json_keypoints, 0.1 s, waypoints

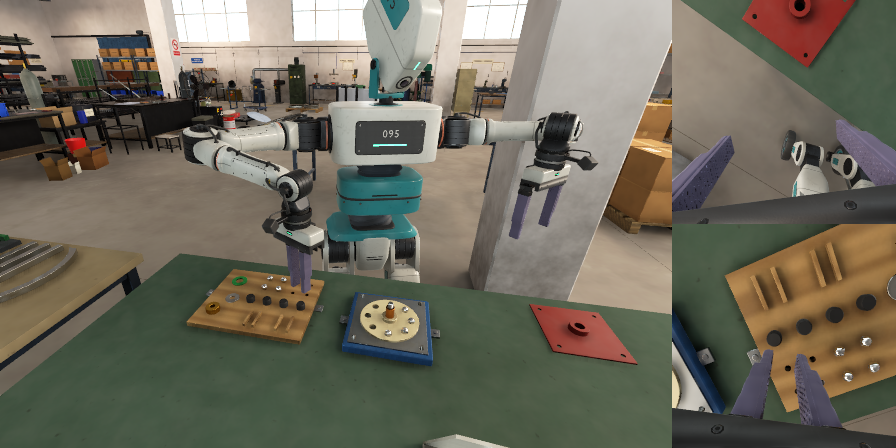R 397 -274 56, 1 1 -100, -75 -66 -1, 28. L 360 340 167, 0 0 -100, 43 -91 0, 128. Base. Camera 1061 -263 539, -90 10 -43, 11 99 1
{"right": {"points": [396.0, -274.2, 176.0, 414.9, -257.8, 56.2, 379.0, -289.4, 55.7]}, "left": {"points": [360.6, 339.4, 286.6, 391.8, 272.8, 166.4, 328.9, 406.8, 166.9]}, "base": [0.0, 0.0, 0.000]}

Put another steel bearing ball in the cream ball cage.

{"right": {"points": [355.2, -324.0, 170.0, 373.3, -307.7, 50.0, 337.6, -339.6, 49.9]}, "left": {"points": [360.7, 340.4, 286.6, 391.7, 273.3, 166.6, 328.7, 407.2, 166.7]}}
